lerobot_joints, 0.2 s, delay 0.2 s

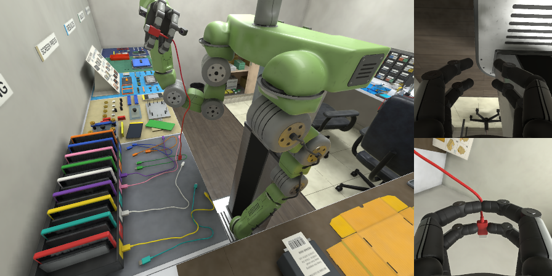R joints 18 1 96 81 147 -124 15, 301 -17 1401, 7 98 -16, -42 17 89, 0, tips 18 -7 130, 18 4 131, -18 13 130, -18 -15 129. L joints 0 -52 37 51 164 59 -106, 18 197 462, -27 0 -96, 0 -100 0, 30, tips 18 23 147, 18 -23 147, -18 -23 147, -18 23 147. Torso joints 663. Base. Camera 379 489 1495, -29 -72 -63, -94 34 4
{"right_j1.pos": 18.2, "right_j2.pos": 0.9, "right_j3.pos": 96.2, "right_j4.pos": 80.8, "right_j5.pos": 146.5, "right_j6.pos": -123.6, "right_j7.pos": 15.4, "right_grip.pos": 0, "right_thumb_x.pos": 18.3, "right_thumb_y.pos": -7.2, "right_thumb_z.pos": 130.4, "right_index_x.pos": 18.4, "right_index_y.pos": 4.1, "right_index_z.pos": 130.6, "right_middle_x.pos": -18.4, "right_middle_y.pos": 12.6, "right_middle_z.pos": 129.6, "right_ring_x.pos": -18.4, "right_ring_y.pos": -15.3, "right_ring_z.pos": 129.4, "left_j1.pos": 0.0, "left_j2.pos": -52.5, "left_j3.pos": 37.2, "left_j4.pos": 50.6, "left_j5.pos": 164.1, "left_j6.pos": 59.3, "left_j7.pos": -105.8, "left_grip.pos": 24, "left_thumb_x.pos": 18.4, "left_thumb_y.pos": 23.2, "left_thumb_z.pos": 146.7, "left_index_x.pos": 18.4, "left_index_y.pos": -22.8, "left_index_z.pos": 146.8, "left_middle_x.pos": -18.4, "left_middle_y.pos": -22.8, "left_middle_z.pos": 146.8, "left_ring_x.pos": -18.4, "left_ring_y.pos": 23.0, "left_ring_z.pos": 146.6, "t1.pos": 662.7, "forward.pos": 0.0, "left.pos": 0.0, "turn_left.pos": 0.0}

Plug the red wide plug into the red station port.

{"right_j1.pos": 18.2, "right_j2.pos": 0.9, "right_j3.pos": 96.2, "right_j4.pos": 80.8, "right_j5.pos": 146.5, "right_j6.pos": -123.6, "right_j7.pos": 15.5, "right_grip.pos": 0, "right_thumb_x.pos": 18.6, "right_thumb_y.pos": 9.7, "right_thumb_z.pos": 116.6, "right_index_x.pos": 18.4, "right_index_y.pos": -21.3, "right_index_z.pos": 109.1, "right_middle_x.pos": -18.4, "right_middle_y.pos": -11.9, "right_middle_z.pos": 111.5, "right_ring_x.pos": -18.4, "right_ring_y.pos": 9.9, "right_ring_z.pos": 111.9, "left_j1.pos": 0.0, "left_j2.pos": -52.5, "left_j3.pos": 37.2, "left_j4.pos": 50.6, "left_j5.pos": 164.1, "left_j6.pos": 59.3, "left_j7.pos": -105.8, "left_grip.pos": 24, "left_thumb_x.pos": 18.4, "left_thumb_y.pos": 23.3, "left_thumb_z.pos": 146.0, "left_index_x.pos": 18.4, "left_index_y.pos": -23.1, "left_index_z.pos": 146.9, "left_middle_x.pos": -18.4, "left_middle_y.pos": -23.1, "left_middle_z.pos": 146.9, "left_ring_x.pos": -18.4, "left_ring_y.pos": 22.9, "left_ring_z.pos": 147.1, "t1.pos": 662.7, "forward.pos": -0.1, "left.pos": 0.0, "turn_left.pos": 0.0}
